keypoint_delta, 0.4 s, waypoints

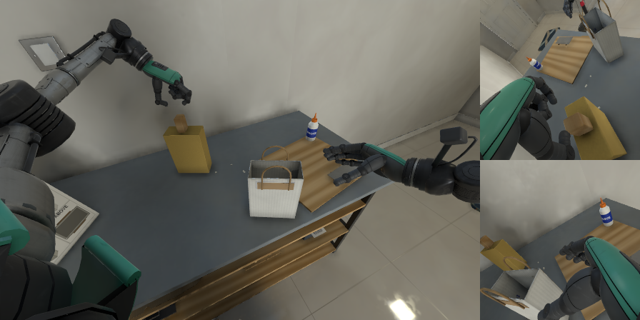R 213 330 335, -90 42 12, 13 1 99, 95, tips 15 -8 124, 21 102 125, 4 102 126, -13 103 122, -28 101 104. L -227 248 561, 0 100 -1, -100 0 2, 29, tips 16 -16 107, 16 -77 108, 6 -44 74, -10 -40 66, -22 -39 60. Base. Head 30 34. Camera 529, -5 66 75, 100 7 0

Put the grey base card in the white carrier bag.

R505502502499499493497499502t500500500i500501500m500500500r500500500l500501499 L505500500495499500504500500t500501501i500499500m500500499r500500500l500500500 B537423551 E499500
